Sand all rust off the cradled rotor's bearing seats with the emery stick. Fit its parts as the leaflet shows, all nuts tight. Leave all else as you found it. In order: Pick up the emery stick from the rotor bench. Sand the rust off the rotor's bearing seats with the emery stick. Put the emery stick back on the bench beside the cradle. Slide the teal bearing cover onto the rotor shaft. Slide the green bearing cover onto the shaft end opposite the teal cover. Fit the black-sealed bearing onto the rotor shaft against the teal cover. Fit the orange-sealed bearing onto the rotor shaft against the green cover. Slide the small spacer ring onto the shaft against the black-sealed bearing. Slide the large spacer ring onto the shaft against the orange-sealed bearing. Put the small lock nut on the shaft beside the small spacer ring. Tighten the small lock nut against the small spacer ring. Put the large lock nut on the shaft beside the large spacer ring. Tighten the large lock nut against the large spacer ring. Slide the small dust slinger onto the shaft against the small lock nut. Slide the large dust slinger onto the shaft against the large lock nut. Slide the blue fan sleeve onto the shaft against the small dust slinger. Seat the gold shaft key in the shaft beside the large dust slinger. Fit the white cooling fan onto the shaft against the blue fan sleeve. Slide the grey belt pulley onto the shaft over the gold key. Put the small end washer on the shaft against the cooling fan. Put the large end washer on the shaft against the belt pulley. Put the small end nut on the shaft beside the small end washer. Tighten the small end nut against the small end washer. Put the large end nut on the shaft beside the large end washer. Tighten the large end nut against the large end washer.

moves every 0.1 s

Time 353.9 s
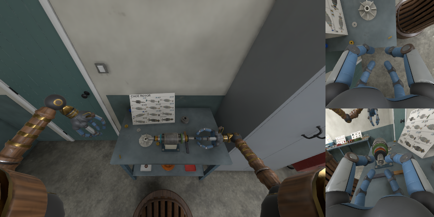C546 R570697357400506499504585553047t500467678i534500678m500534678r466500678e634655261 L391663350538592499560474424048t500534679i534500679m500466679r466500679e342624252 E500546

R505474494501499483500
R502472494501500482500e531472485
R502472494501499482500
R505472494501499481500
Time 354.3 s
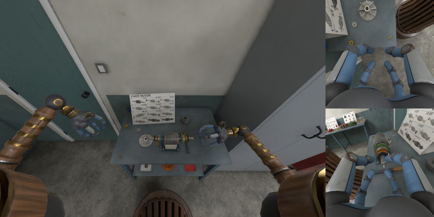C546 R572687355405532498526580554047t500467678i534500678m500534678r466500678e647643255 L391662350538592499560474424048t500534679i534500679m500466679r466500679e342624253 E500546

R510472494501499481500
R517473494501499482500
R522473495501499482500
R525473494500500482500e525454501
